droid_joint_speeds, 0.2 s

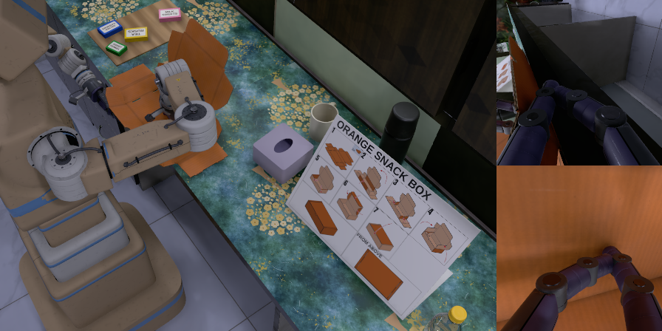R joints 93 13 -95 97 -62 -4 81, 396 -11 816, 9 38 -92, -5 93 37, 0, tips 0 24 137, 0 31 157. L joints 52 66 -99 120 -7 13 38, 269 126 778, 12 -91 -41, -1 41 -91, 0, tips 0 -18 142, 0 -28 158. Torso joints 410. Base. Camera -32 -1018 2006, 35 49 -80, 81 -58 0

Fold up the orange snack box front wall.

[0.00, 0.01, 0.00, 0.00, 0.00, 0.00, -0.01, 1.00, 0.000, 0.005, -0.001, 0.000, -0.006, -0.009, 0.55, 0.16, 0.21, 0.58, -0.72, -0.59, 0.54, 1.00, 0.000, -0.003, 0.000, 0.000, 0.001, 0.000, 0.000, 0.000, 0.000, 0.00]
